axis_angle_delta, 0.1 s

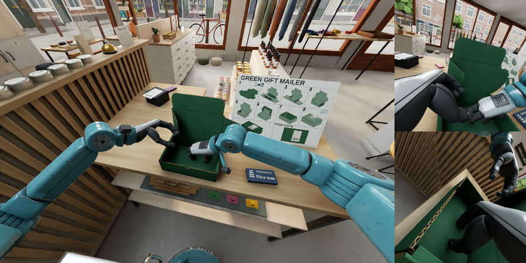R 481 43 838, 18 -1 -98, 18 98 3, 38, tips 16 22 124, 21 74 126, 4 75 126. L 478 145 962, 1 -82 -57, -100 -1 0, 42, tips 15 -19 125, 21 -75 125, 4 -76 125. Base. Head 8 45. Camera 161 11 1328, 70 10 -70, 14 -99 0

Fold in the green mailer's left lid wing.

right position: 0.0 -0.6 -1.9; rotation: -0.91 0.35 -0.21 1.6; gripper: 3.2; thumb: 0.3 0.4 0.1; index: 0.0 -0.3 0.0; middle: 0.0 0.0 0.0
left position: -2.5 1.3 -0.1; rotation: 0.26 0.00 -0.97 9.1; gripper: 4.2; thumb: 0.0 0.0 0.0; index: 0.0 0.0 0.0; middle: 0.0 0.1 0.0
base: 0.0 0.0 0.0
